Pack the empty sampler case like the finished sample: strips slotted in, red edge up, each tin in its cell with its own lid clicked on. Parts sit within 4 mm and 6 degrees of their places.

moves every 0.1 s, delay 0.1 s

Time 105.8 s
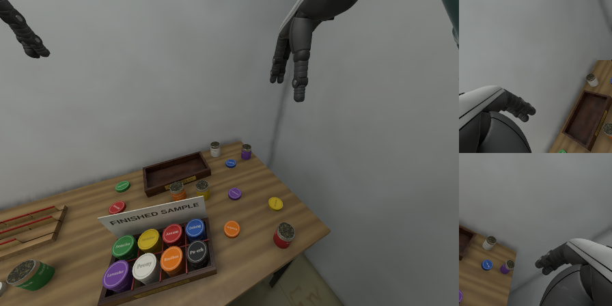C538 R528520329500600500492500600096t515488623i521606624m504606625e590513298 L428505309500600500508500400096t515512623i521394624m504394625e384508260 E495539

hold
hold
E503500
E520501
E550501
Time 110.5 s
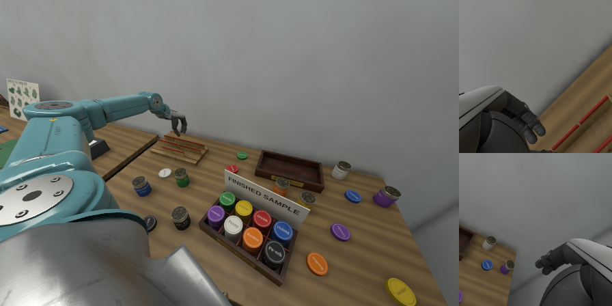C540 R592519277500600500568500573096t515488623i521606624m504606625e611512211 L437608420500600500462500408020t515471624i521436625m504436625e410544330 E543540

L487519516
L494510508500499500500
hold
hold
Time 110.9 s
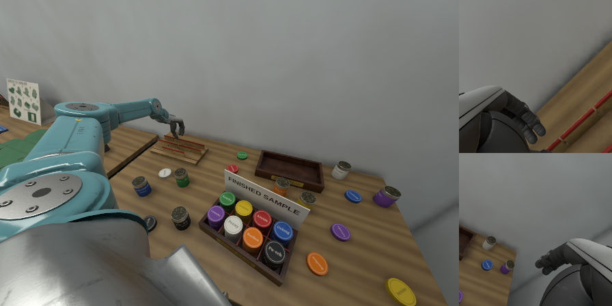C540 R592519277500600500568500573096t515488623i521606624m504606625e611512211 L433613424500600500464500407020t515471624i521436625m504436625e415546334 E543540

hold
L501504501
L501507502
L502509502
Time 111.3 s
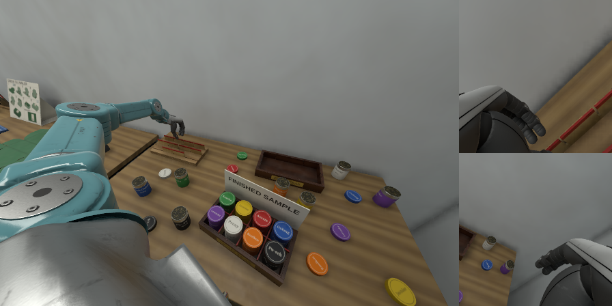C540 R592519277500600500568500573096t515488623i521606624m504606625e611512211 L434614424500600500464500407020t515471624i521436625m504436625e416547334 E543540

L502509501
L501509500
L501509500e505500504
L501508501
